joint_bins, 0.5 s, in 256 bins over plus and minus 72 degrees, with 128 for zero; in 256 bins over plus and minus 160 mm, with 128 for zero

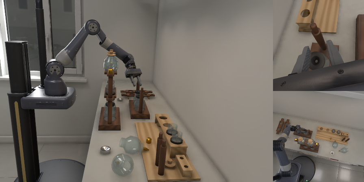R joints -15 46 77 -55 64 -68, 610 -27 1043, 26 -70 -67, -93 -36 1, 37. Torso joints 574. Base. Camera 434 -1409 1399, 12 95 -28, 99 -11 5

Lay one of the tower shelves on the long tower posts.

108 126 141 132 116 132 202 128 128 128 128
